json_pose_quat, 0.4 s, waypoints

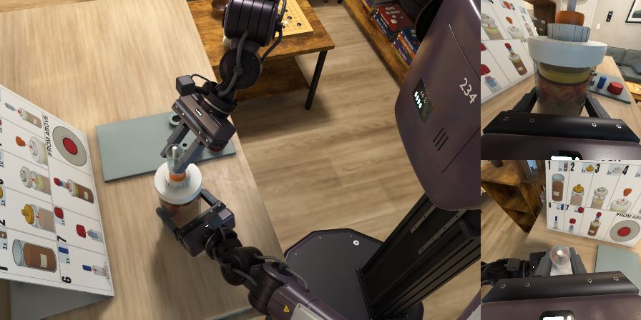R 540 -61 223, 59 36 -72, 52 -85 0, 32. L 538 -63 59, 54 -82 -20, -83 -55 0, 85. Base. Camera 513 390 884, -12 -55 -83, -99 12 6
{"right": {"position": [0.540, -0.061, 0.223], "rotation": [0.102, -0.894, -0.250, -0.358], "gripper": 0.032}, "left": {"position": [0.538, -0.063, 0.059], "rotation": [0.298, 0.684, -0.367, 0.556], "gripper": 0.085}, "base": [0.000, 0.000, 0.000]}

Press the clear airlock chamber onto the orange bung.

{"right": {"position": [0.538, -0.061, 0.201], "gripper": 0.000}, "left": {"rotation": [0.298, 0.685, -0.367, 0.554], "gripper": 0.076}}
